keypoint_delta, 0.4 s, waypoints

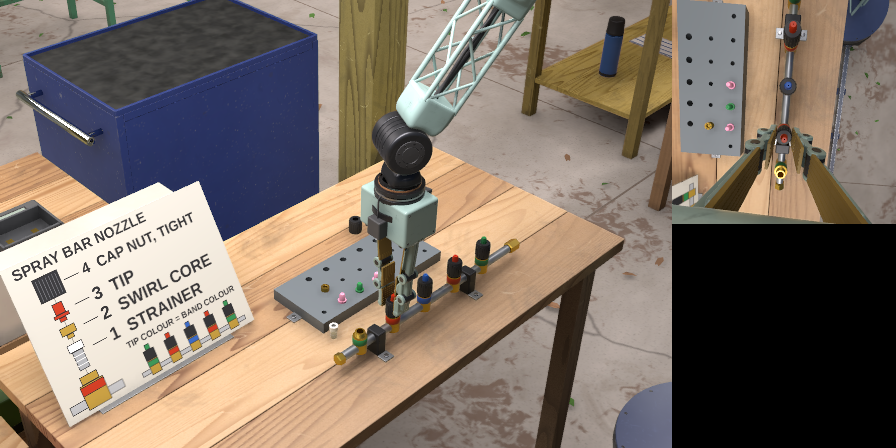R 113 1142 1408, 0 100 0, 65 0 -76, 28. Base. Camera 1248, 0 57 82, 100 0 0

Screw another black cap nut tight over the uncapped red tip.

R500500500492500511508500490 B500500500
